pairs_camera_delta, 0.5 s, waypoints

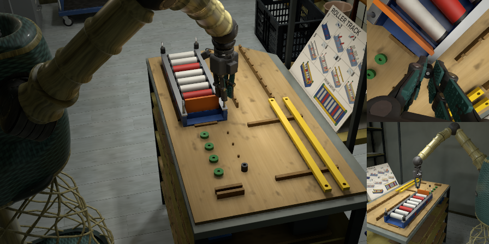R 138 -100 1581, 6 80 59, 79 -40 46, 15. Base. Camera 989, -5 -80 -60

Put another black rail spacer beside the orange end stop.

position x=+0 y=+9 z=+7 grip=-14 | base forward=+0 left=+0 turn_left=+0.0
